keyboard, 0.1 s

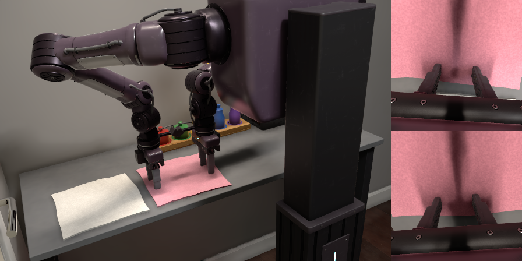R -4 628 1117, 0 100 0, -41 0 91, 50. L -171 627 1042, 0 100 0, 41 0 -91, 50. Base. Camera 646, -3 41 91, 100 7 0

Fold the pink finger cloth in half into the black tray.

R> f2 L> f1
